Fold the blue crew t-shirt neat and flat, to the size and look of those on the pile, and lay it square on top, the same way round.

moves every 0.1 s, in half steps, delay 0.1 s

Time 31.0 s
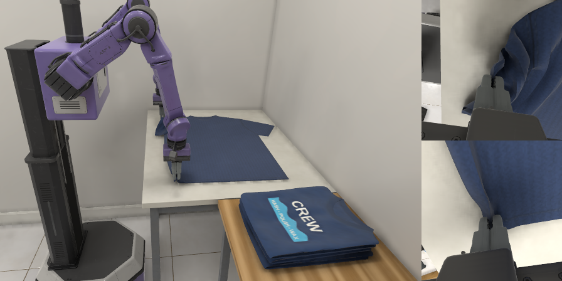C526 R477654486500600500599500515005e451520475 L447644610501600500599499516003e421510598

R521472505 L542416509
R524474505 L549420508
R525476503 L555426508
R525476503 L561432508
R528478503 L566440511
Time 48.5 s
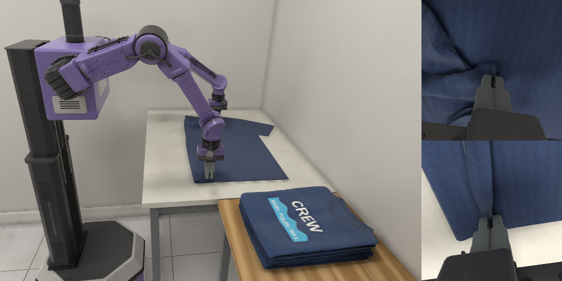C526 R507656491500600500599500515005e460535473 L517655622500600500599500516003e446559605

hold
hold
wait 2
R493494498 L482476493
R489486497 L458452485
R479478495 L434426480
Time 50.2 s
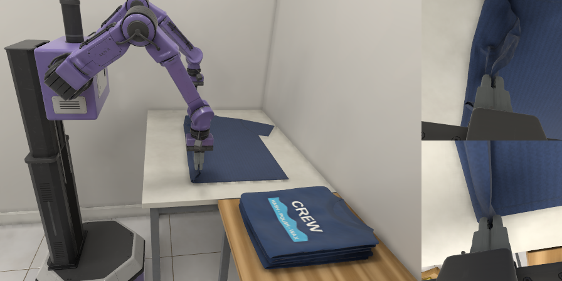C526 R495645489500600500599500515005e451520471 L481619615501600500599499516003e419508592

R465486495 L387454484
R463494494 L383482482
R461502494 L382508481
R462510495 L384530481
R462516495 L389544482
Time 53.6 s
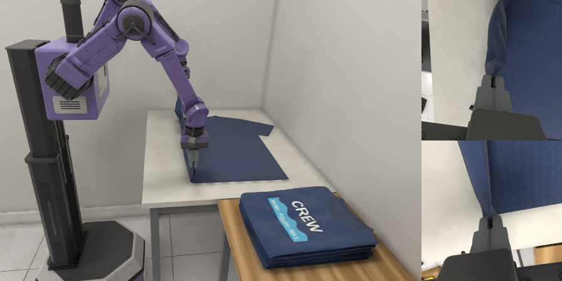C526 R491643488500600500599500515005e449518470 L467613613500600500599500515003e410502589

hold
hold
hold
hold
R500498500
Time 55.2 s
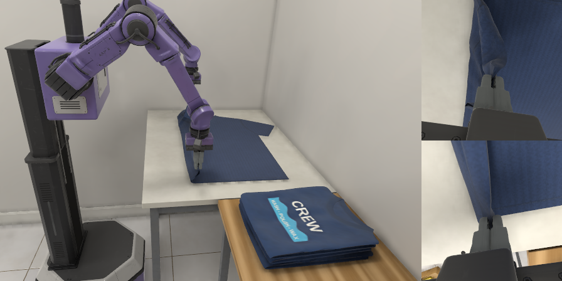C526 R497646489500600500599500515005e452522471 L484623616499600500599501515003e425513593

R523524503 L571572510
R524524505 L572574511
R525524503 L572574511
R524524505 L569570511
R523524503 L566568511
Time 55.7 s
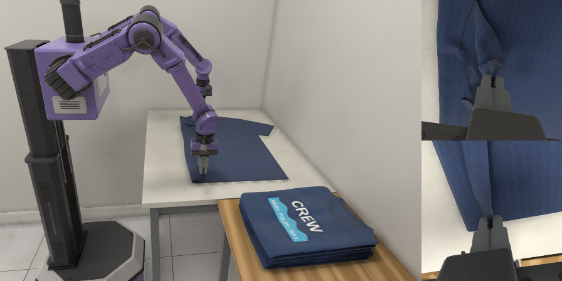C526 R502651490500600500599500515005e456528472 L498638618499600500599501515003e437529597

R520520503 L565564510
R520518503 L562562510
R517518503 L558558508
R516516502 L552552508
R513514502 L544544508
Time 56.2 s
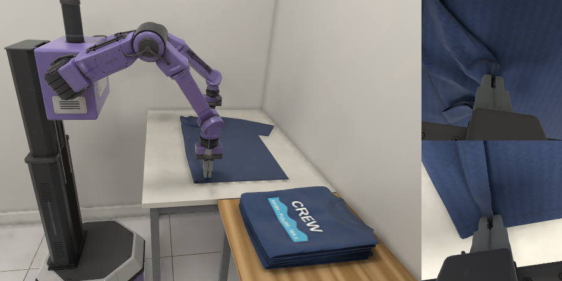C526 R506655491500600500599500515005e459533472 L511651620499600500599501515003e444548601

R510510502 L537534506
L524522505
hold
hold
hold
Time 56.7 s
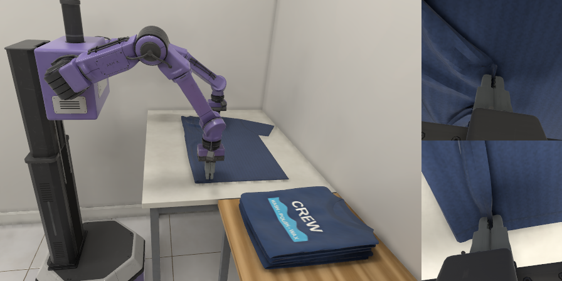C526 R507656491500600500599500515005e460535473 L516655621500600500599500515003e446557603

hold
hold
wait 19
R503500500 L503502500500500500510
R507500502500500500511 L506504500500500497512
R511502500 L510506502
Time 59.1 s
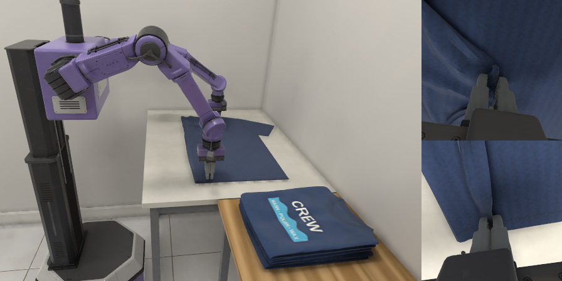C526 R508656491500600500599500515007e460535473 L516655621500600500599500515015e446558603

R516502502500500500519 L513504502500500494510
R516502502 L516504502500500494500
R517502503500500500510 L517502503502500493510
R518504502 L520502503502500493500
R523504503500500500504 L523502503502500490504
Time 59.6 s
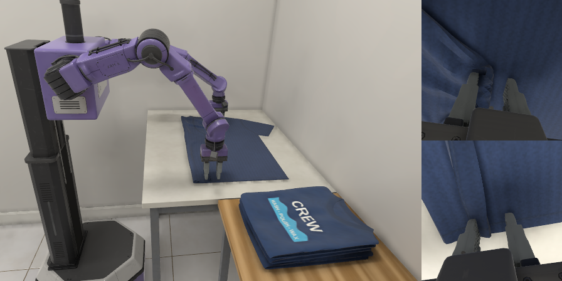C526 R511657491500600500599500515036e461537473 L519656621504600501599496515035e446560604

R530502505 L530502505502500487500
R534500506 L537502506502500484500
R541500508 L541500508503500483500
R545498507 L544498508503500483500
R545494507 L544492508503500483500
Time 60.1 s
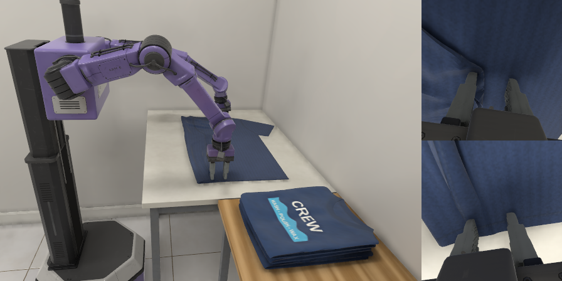C526 R518657492500600500599500515040e463542473 L526656622514599502598486515039e446563604

R542484506 L544484508502500482500
R537468506 L538470505503500483500
R530450505500500500504 L530452505503500486504
R520428503 L521426502
R513416502 L513414502500500494500
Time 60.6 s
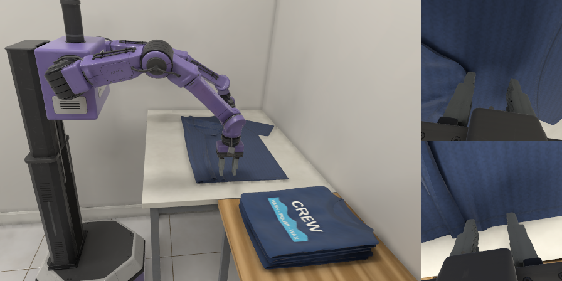C526 R526650494500600500599500515040e463543474 L534649623525597504596475515043e446561604

R504432501 L506432500
L500462500
R500488500
R501500499500500500500
R501500499
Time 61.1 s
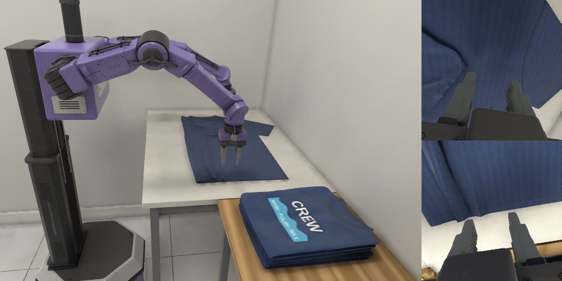C526 R526642494500600500599500515044e461538473 L535641623526597504595474515043e445554604

hold
hold
hold
hold
hold
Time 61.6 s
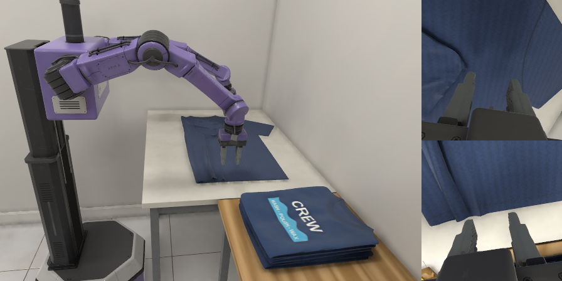C526 R526641494500600500599500515044e461538473 L535641623526597504595474515043e445554604

R486506505500500500497 L470506504500500503500
R472510508500500500496 L439510509500500508496
R457516513 L409516515498500513500
R450516515500500500497 L396516516498500516496
R446518516 L388520519497500517500
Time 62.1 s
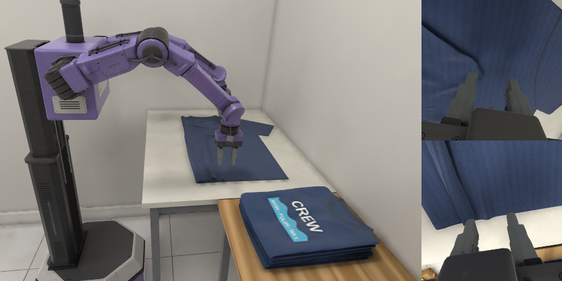C526 R521644495500600500599500515037e460535473 L523643625520598503597479515037e443545603

R443520516 L382522519497500517497
R442522517 L377524522497500517500
R440522516500500500495 L375524520498500518500
R443520516 L379522519498500518500
R446518516 L385520516498500518496
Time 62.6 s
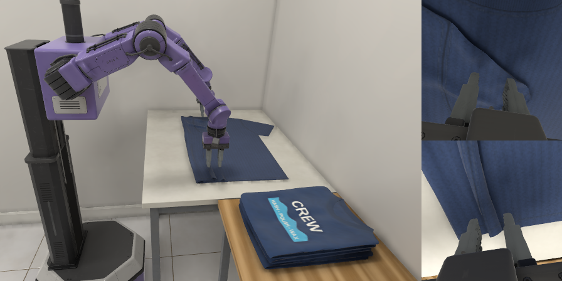C526 R509648499500600500599500515032e458531476 L498648629509600501598491515034e439533605

R450518515 L394518516497500517500
R456520512 L406520515497500514500
R469532508 L435534513498500510500
R484544504500500500497 L466546508
R494548503500500500497 L489548503
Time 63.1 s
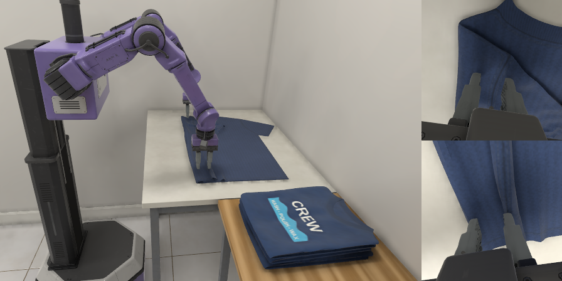C526 R501653501500600500599500515030e457530479 L481653632500600500599500515030e437531609

R500542500 L500540500
R500526500 L501524499
L499512499
hold
hold
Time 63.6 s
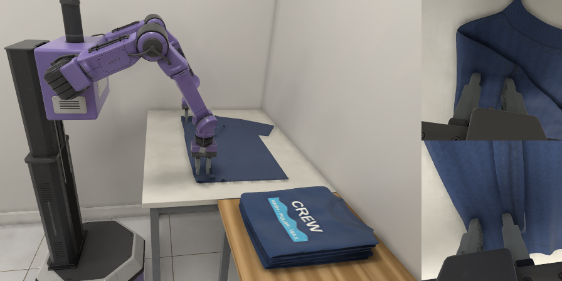C526 R501658501501600500599499515029e459534480 L481658632500600500599500515030e439535609

hold
R500504500
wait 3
R496504499 L496502499
R490504498 L490502498
R483504497 L483502497
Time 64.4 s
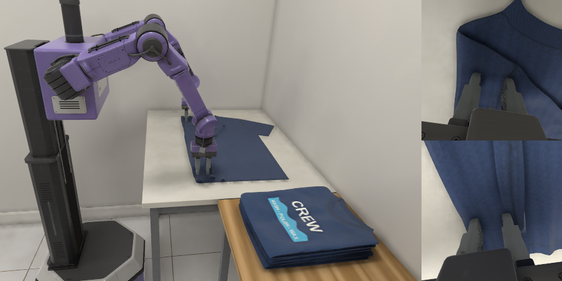C526 R500658501501600500599499515029e459533480 L480659632500600500599500515030e439534609

R475504497 L477502497
R470504495 L470502495
R468502495 L469502494
R476504495 L477502497
hold
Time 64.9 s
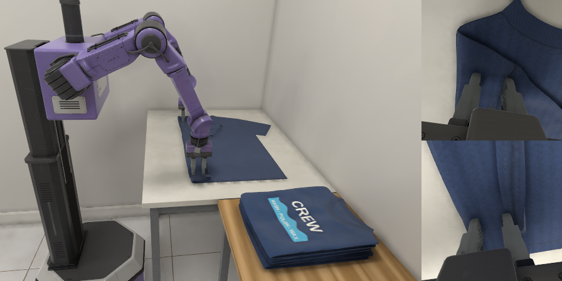C526 R495658500501600500599499515029e458531481 L475658631500600500599500515030e437532610

hold
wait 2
R490504498 L490502498
R480504497 L482502495
R470504495 L470502495
R461504494 L463502494
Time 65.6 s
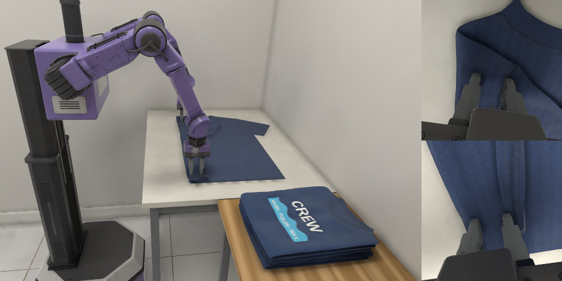C526 R493658500501600500599499515029e457530481 L473659631500600500599500515030e437531610

R456504492 L458502494
R452504491 L453502492
R451504492 L451502492
R448504492 L451502492
R448504492 L451502492
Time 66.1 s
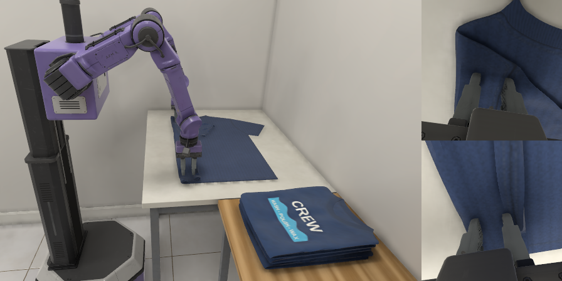C526 R485658499501600500599499515029e455526483 L465658630500600500599500515030e434527611

R448504492 L451502492
R451504492 L451502492
R452504491 L453502492
R456504492 L456502492
R462504492 L463502494
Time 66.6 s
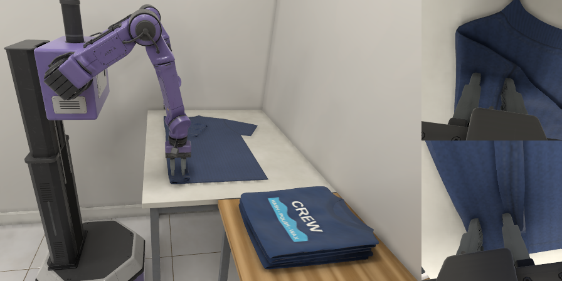C526 R475658497501600500599499515029e452523485 L455659628500600500599500515030e432524614

R470502495 L472502494
R477502497 L479502495
L486502497
hold
hold
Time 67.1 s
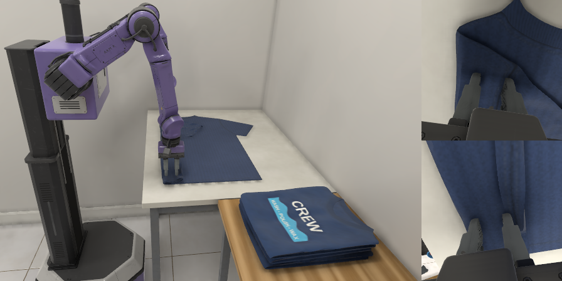C526 R470658496501600500599499515029e451522486 L450659627500600500599500515030e431523615

R497504500
L500502500
hold
R497494500 L500492500
R497478500 L500476500
R501452499499500501503 L504452499500500500503
R511428495 L511426495
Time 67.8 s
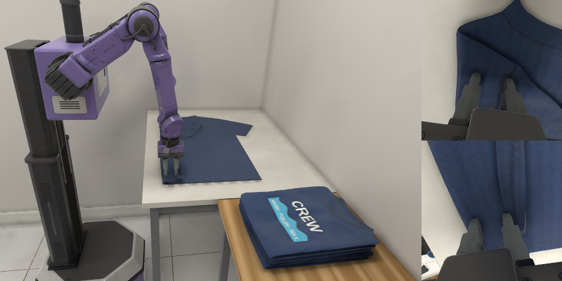C526 R470657496500600500599500515029e450520485 L450657628500600500599500515030e429520613

R527420491500500500500e460448458 L528420489
R541432488e471464456 L553430485
R555448486e485482459 L575448480
R567458486e495492460 L591458479
R574458487500500500503e499498465 L601458478499500501503
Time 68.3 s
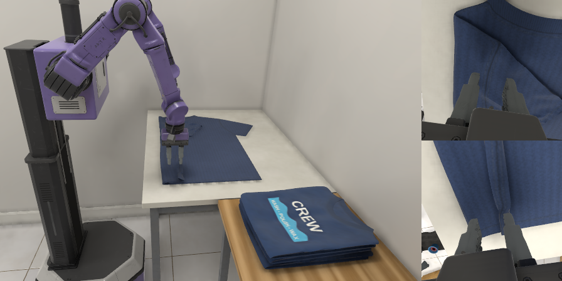C526 R477643494500600500599500515032e444512476 L459643625500600500599500515033e425514604

R578454486500500500500e501500466 L604454475
R580450485500500500504 L609450472500500500500
R582448482 L614450471
R585448482 L618450473
R587450483 L618450473
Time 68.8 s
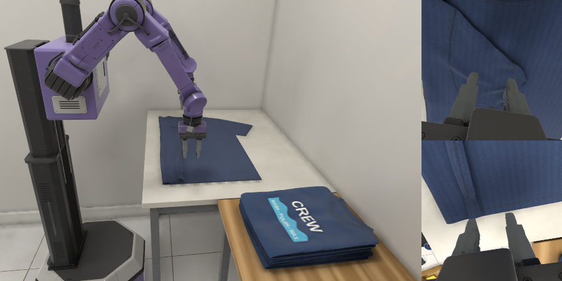C526 R493633491500600500599500515037e445513470 L481633620499600500599501515036e429517596

R582452485 L612452475500500500503
R575454486 L605454477
R570456486500500500503 L598456478
R567458486 L592458478
R554468490 L572466483
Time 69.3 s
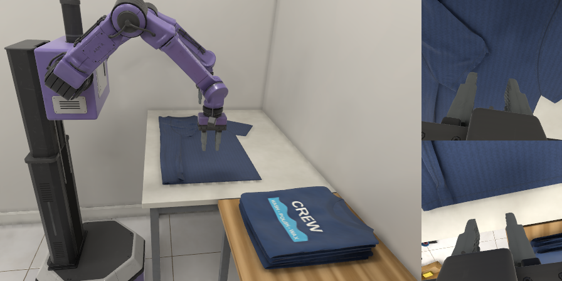C526 R509623488500600500599500515040e447517467 L504623615499600500599501515039e435526595

R533482494 L545480490
hold
hold
hold
hold
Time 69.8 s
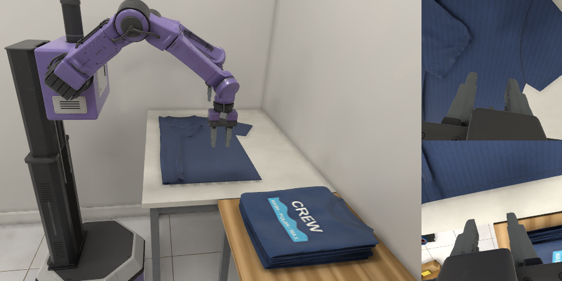C526 R515620487500600500599500515040e449518466 L511620613499600500599501515039e437529596

R500500500
hold
hold
hold
hold
B501500500
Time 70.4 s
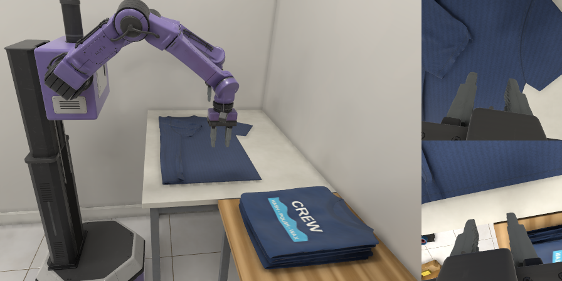C526 R515620487500600500599500515040e448518466 L511620613499600500599501515039e437529596

B508500500
B522500500
B538500503
B550501509
B557501510
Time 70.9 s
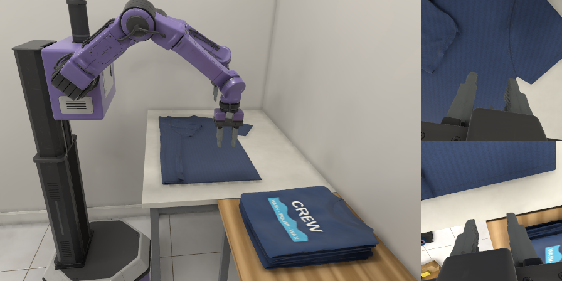C526 R527619486500600501599500513040e461518467 L525619612500600500599500514039e451529596

B559502508
R499498501 B555502507
B545502506
B530502503
B514502501
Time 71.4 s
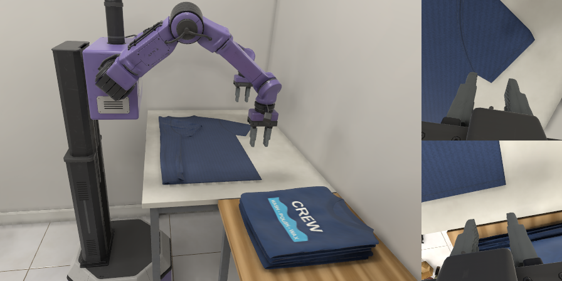C526 R554620493499600500599501515040e486518472 L550620619499600500599501515039e475529601

hold
hold
hold
hold
hold
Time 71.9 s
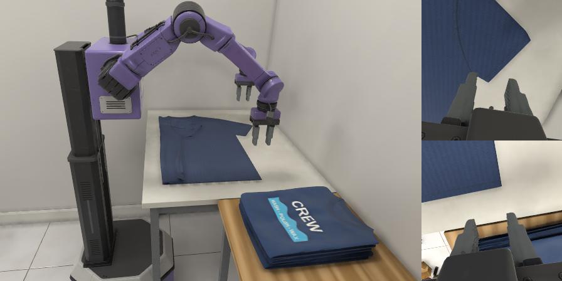C526 R553620493500600500599500515040e487518472 L549619619500600500599500515039e476529602

hold
hold
hold
R497522503 L507522507 B500500500
R498546507 L517546514
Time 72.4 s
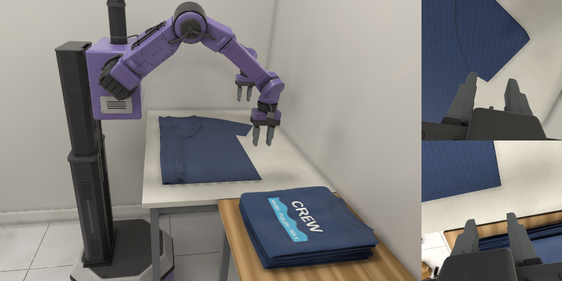C526 R553620493500600500599500515040e487518472 L550620618500600500599500515039e476530602

R500570511 L525572523
R501580516500500500497 L529580527500500500497
R498586516 L531588529
R495590515 L531588529500500497500
R497588514 L531590529
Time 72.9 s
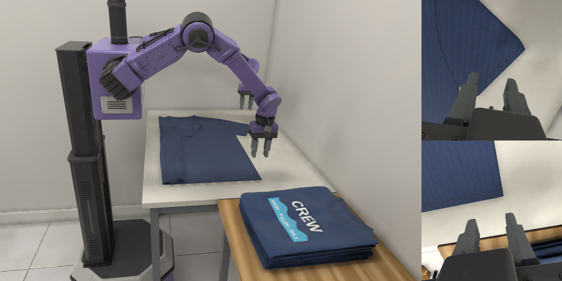C526 R553636495500600500599500515037e493526475 L555636624499600500599501515036e482545607

R497586514 L531588529
R497580514 L529582527
R498574513499500499497 L526574525
R497564508499500499497 L517564517500500497497
R499554504 L508554509
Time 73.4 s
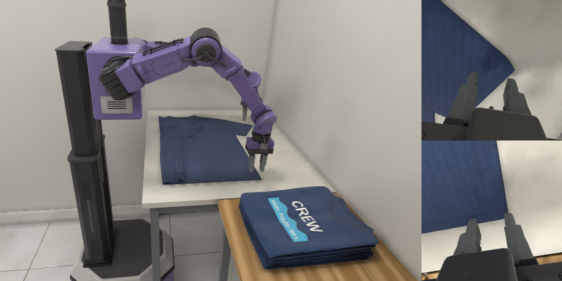C526 R553653498500600500599500515034e499536479 L561653629500600500599500515035e484568613

R499542501 L503542503
R500530500 L501532499
R500518500 L500520500500500500500
hold
hold
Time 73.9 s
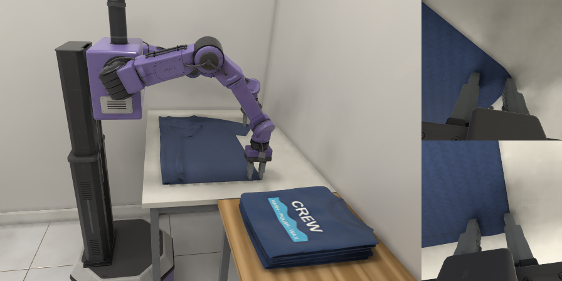C526 R553659498500600500599500515034e500541480 L561659629500600500599500515033e482579614

R499502499
hold
hold
R499502499500500500494 L499502499500500500494
R496502499500500500490 L496502499500500500490
R494502500 L494502497
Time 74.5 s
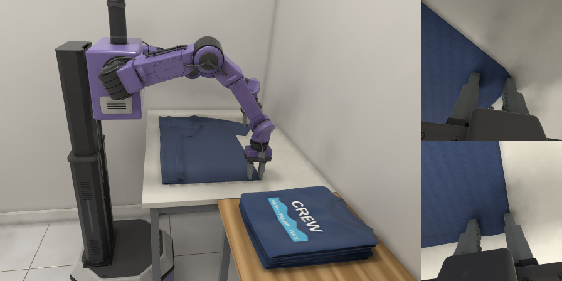C526 R552659498500600500599500515024e500541480 L561659629500600500599500515023e483578614

R494502500500500500494 L493502498500500500494
R493502498 L494502500
R493502498500500500496 L494502500500500500496
L494502500
R494502497500500500495 L493502498500500500495
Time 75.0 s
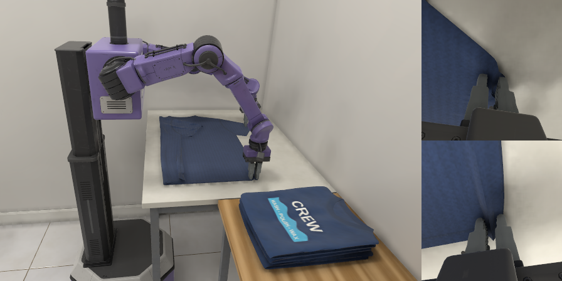C526 R551659498500600500599500515014e500540480 L560659629501600500599499515013e484572613

R494502497 L493502498
R493502498500500500497 L493502498500500500497
R493502498 L493502498
hold
R494502500 L494504500
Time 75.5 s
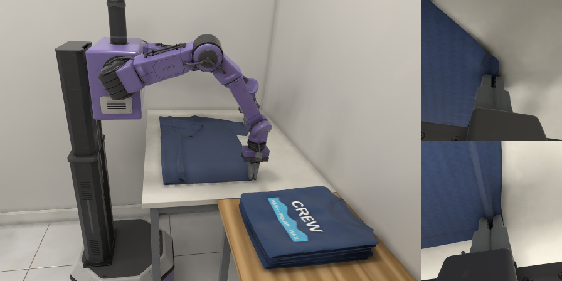C526 R550659498500600500599500515005e500539480 L558659629501600500599499515003e484568612

R493502498 L494502500
R494502500500500500490 L494502500
hold
hold
hold
